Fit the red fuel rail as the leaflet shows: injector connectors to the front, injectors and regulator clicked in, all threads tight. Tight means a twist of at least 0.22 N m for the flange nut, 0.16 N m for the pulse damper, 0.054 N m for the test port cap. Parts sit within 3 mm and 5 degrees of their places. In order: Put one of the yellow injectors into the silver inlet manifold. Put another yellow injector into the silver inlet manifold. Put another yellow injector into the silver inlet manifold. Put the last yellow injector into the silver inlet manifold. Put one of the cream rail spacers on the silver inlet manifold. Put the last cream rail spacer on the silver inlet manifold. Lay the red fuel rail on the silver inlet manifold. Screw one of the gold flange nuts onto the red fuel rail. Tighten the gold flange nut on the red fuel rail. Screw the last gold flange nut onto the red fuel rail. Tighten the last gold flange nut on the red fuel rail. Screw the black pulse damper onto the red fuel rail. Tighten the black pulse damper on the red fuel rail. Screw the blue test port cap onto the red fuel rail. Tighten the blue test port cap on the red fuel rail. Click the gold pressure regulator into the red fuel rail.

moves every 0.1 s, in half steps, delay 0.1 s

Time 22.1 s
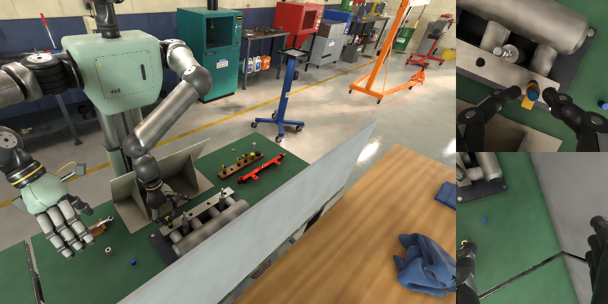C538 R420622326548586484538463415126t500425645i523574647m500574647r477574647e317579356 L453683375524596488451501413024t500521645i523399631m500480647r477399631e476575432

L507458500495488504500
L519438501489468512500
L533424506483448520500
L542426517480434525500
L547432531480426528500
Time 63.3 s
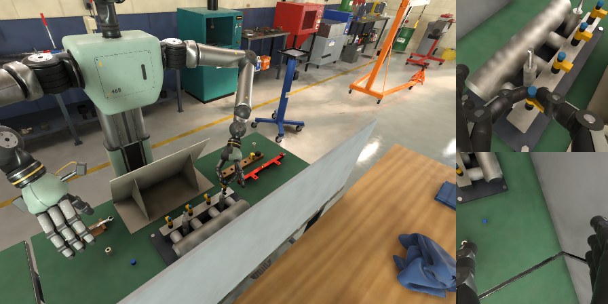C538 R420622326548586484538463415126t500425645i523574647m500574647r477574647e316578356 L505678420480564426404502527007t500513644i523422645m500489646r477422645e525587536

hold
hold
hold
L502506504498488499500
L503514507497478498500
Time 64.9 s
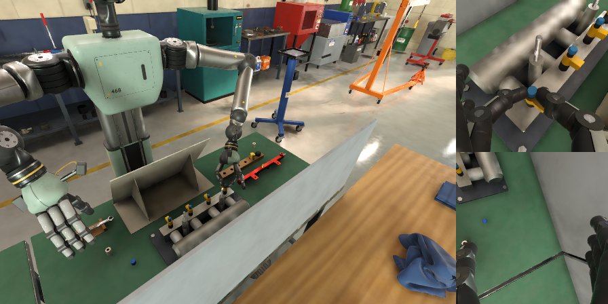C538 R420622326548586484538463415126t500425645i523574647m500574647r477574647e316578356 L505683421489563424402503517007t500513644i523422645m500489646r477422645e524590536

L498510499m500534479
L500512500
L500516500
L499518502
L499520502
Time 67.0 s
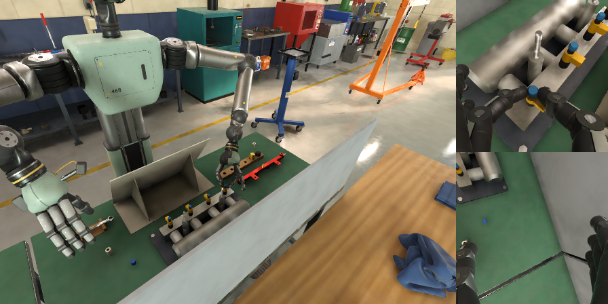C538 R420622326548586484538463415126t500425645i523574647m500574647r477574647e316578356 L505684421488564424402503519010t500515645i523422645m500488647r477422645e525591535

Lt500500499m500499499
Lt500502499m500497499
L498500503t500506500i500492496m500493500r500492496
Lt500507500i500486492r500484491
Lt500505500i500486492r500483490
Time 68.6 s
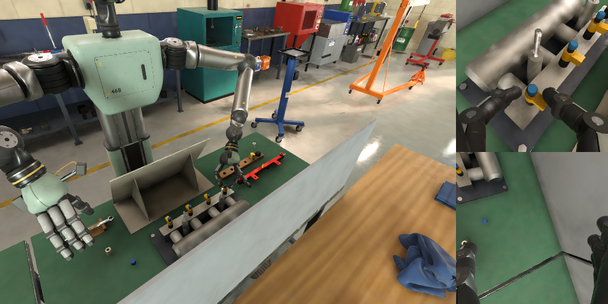C538 R420622326548586484538463415126t500425645i523583643m500574647r477583643e316578356 L505685421488564424402503519023t500521645i523400632m500480647r477397629e524591535

Ri500515489r500515489
Ri500510492r500510492
Lt500501501
hold
Rt500504500m500497500 L499490502
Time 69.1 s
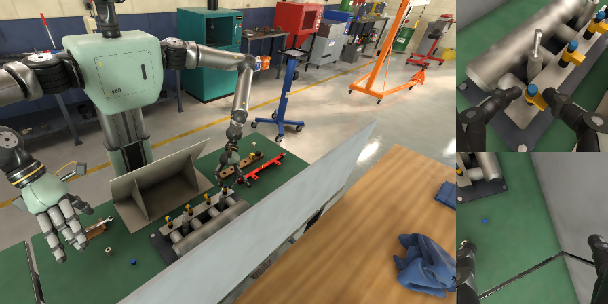C538 R420622326548586484538463415126t500424645i523601631m500574647r477601631e316578356 L505685421488564424402503519024t500522645i523400632m500480647r477397629e524591535

Rt500507500m500493500 L500474503501498498500
Rt500509500m500491500 L510462514501496491500
Rt500510500m500490500 L526458536503494482500t500499500e489474544
Rt500509500m500490500 L543464557505492479500e481472558
Rt500508499m500490499 L557472572505490476500e472476571
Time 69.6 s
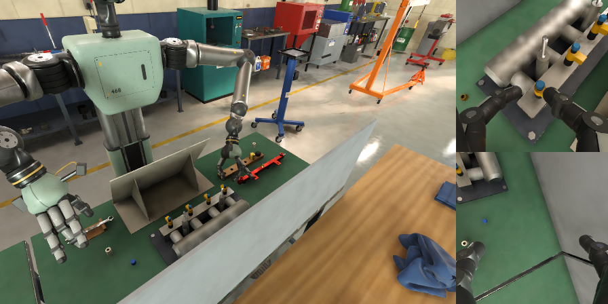C538 R420622326548586484538463415108t500435646i523601631m500562647r477601631e316578356 L510677426496566425402511515024t500522645i523400632m500480647r477398629e523587541

Rt500506499m500489499 L562484578503490478500
Rt500506500m500489500 L567492579503490478500
Rt500507500m500489500 L567498579503490478500
Rt500508500m500489500 L567502579503490478500
Rt500509500m500489500 L560508574504492481500
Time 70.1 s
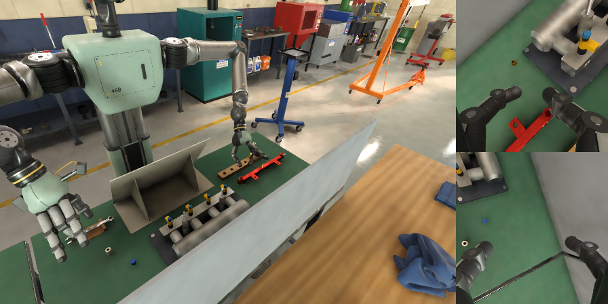C538 R420622326548586484538463415082t500445645i523601631m500545646r477601631e316578356 L528674448518568429405531507023t500521645i523400632m500480647r477398629e513582561

Rt500509500m500489500 L556510569503492482500
Rt500509500m500488500 L546512557502494487500
Rt500509500m500489500 L533512543501496491500
Rt500509500m500495500 L517508524501498496500
Rt500509500m500496500 L507502510
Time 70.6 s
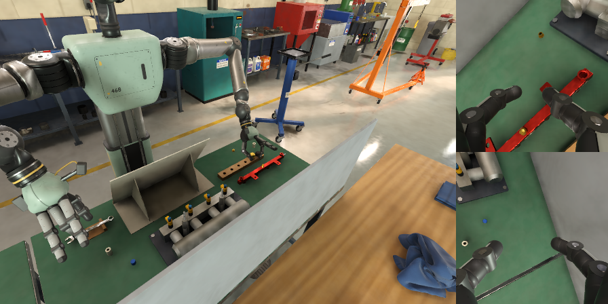C538 R420622326548586484538463415054t500457645i523601631m500529647r477601631e316578356 L541677463530566431410543503023t500521645i523400632m500480647r477398629e507580570

Rt500510500 L500498503501498498500
Rt500511500
Rt500503499m500495499
Rt500511497i500499500m500482495r500499500
Rt500503499i500502498m500500501r500502498
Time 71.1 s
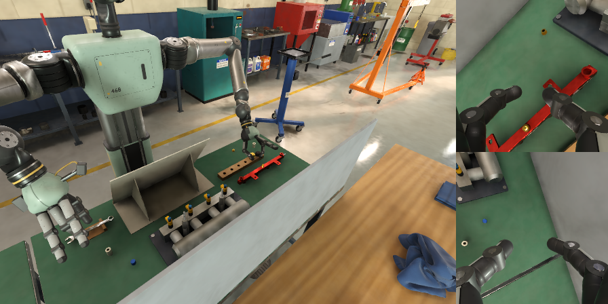C538 R420622326548586484538463415038t500468645i523601631m500524646r477601631e316578356 L542677464531567432410544502023t500521645i523400632m500480647r477398629e506580570

R496498502t500503500m500500501 L497498498
Ri500503498m500509502r500503498
Ri500504496r500504496
Ri500503497r500503497
Ri500502498r500502498
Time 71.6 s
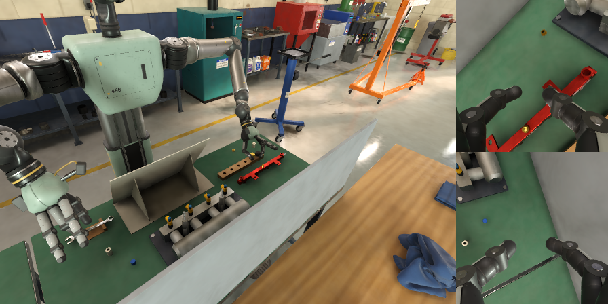C538 R420622326548586484538463415034t500472644i523601630m500525646r477601630e316578356 L541677463531567432410544502023t500521645i523400632m500480647r477398629e507580570

L499498502
R499504502
R502516504504500498500
R504534508508500496500
R504554512509500494500e490512503
R503568517512500494500e485506507
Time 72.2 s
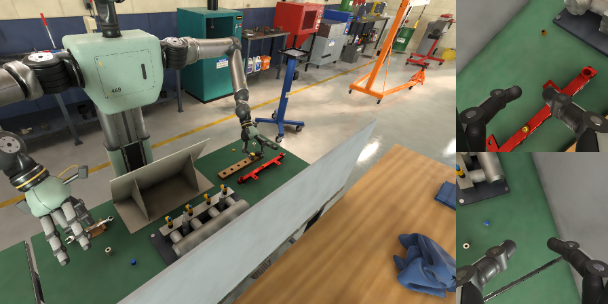C538 R421626327549586487538465414035t500472644i523602629m500526646r477602629e316579356 L542677463531567432410544502023t500521645i523400632m500480647r477398629e507580570

R499580522515500489500e478508511 Le497504500
R493594527516500487500e474512513
R484600533518502485500e468512517
R476602537519504484500e467512519
R467602540520506482500e466512520
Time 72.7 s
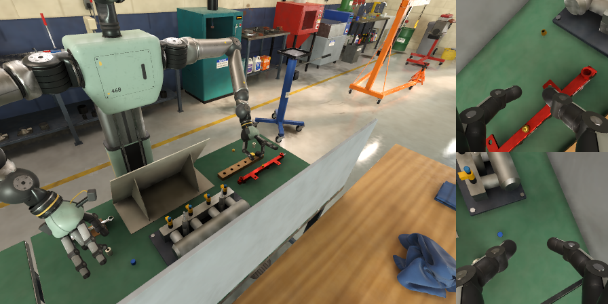C538 R421650334557582499535475410035t500472644i523602629m500526646r477602629e309582360 L542677463531567432410544502023t500521645i523400632m500480647r477398629e506581570

R459596544520508482500e464510523
R451586546517510483500e467510523
R445578547514512483500e465506525
R444564544512512484500e468504524
R446552538510510485500e472504522
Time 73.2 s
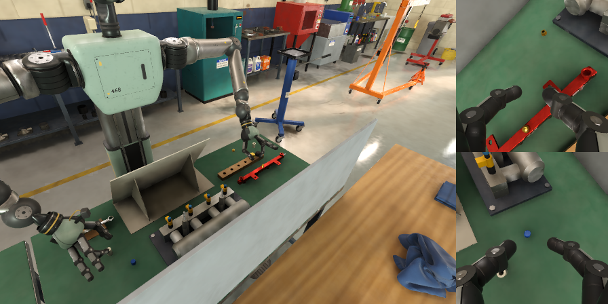C538 R411675345569572508525487404035t500472644i523602629m500526646r477602629e300584366 L542677463531566432410544502023t500521645i523400632m500480647r477398629e506581570

R450540536508510489500e477504518
R458530529506508492500e482500515
R471518521503506492500
R481512513
R491504506501502498500
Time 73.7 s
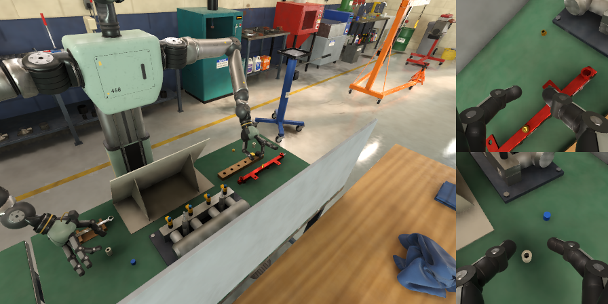C538 R400686353577564507516492402035t500472644i523602629m500526646r477602629e294585371 L541677463531566432410544502023t500521645i523400632m500480647r477398629e506581570

hold
hold
hold
R503518502
R505538503500498500500
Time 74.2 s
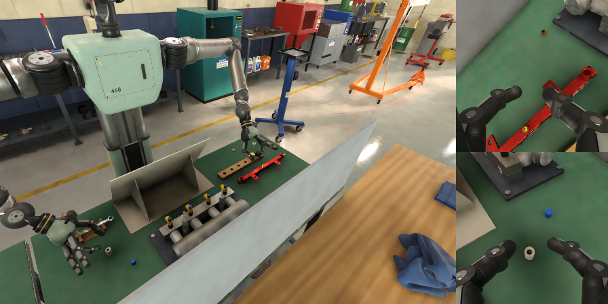C538 R399687354577563506515492401035t500472644i523602629m500526646r477603629e293585371 L541677463531567432410544502023t500521645i523400632m500480647r477398629e506581570

R505546503
R505544503
R504538505
R502532504
R500528503
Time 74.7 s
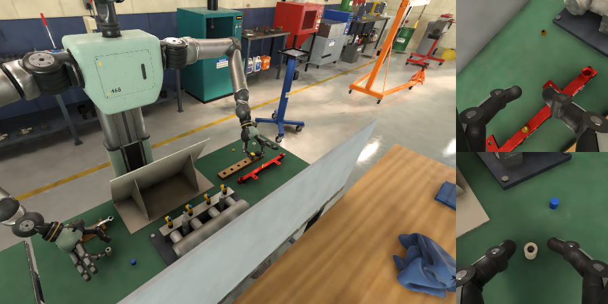C538 R401699355577563508515493401035t500472644i523602629m500526646r477603629e301590366 L542677463531567432410544502023t500521645i523400632m500480647r477398629e506581570

R499524502500500500500
R499518502
R497514500
hold
hold
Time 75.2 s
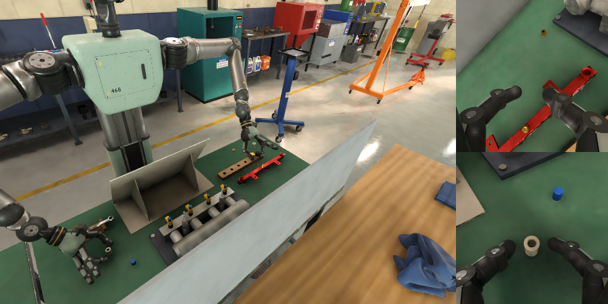C538 R401704355577563508515493401035t500472644i523602629m500526646r477603629e304594364 L542677463531567432410544502023t500521645i523400632m500480647r477398629e506581570

hold
Rt500502500m500497500
R500500500t500506500m500493500
Rt500509500m500490500
Rt500511500m500489500
Rt500510500m500495500
Rt500504500m500495500
